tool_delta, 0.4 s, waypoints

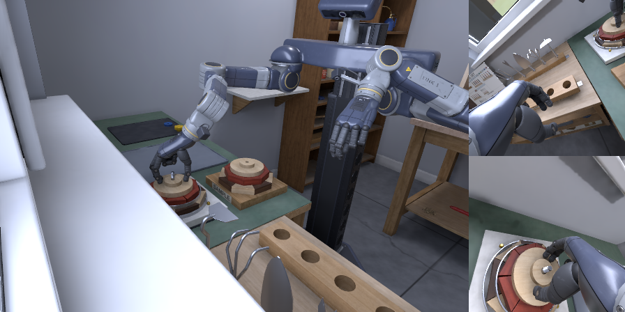R -159 429 762, 0 100 0, -99 0 -11, 57, tips 15 11 124, 24 82 125, 6 82 125, -10 41 63, -22 40 58. L 285 299 699, 0 100 0, 67 0 75, 30, tips 15 -24 124, 24 -69 125, 7 -70 125, -10 -40 66, -22 -39 59. Base. Camera 533, 2 42 91, 100 -4 0

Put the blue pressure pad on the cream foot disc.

R500500489500500500501t500499500i500500500m500500500r500500502l500500501 L500500500500500500501t500500500i500500500r500500500l501500500 B500500500
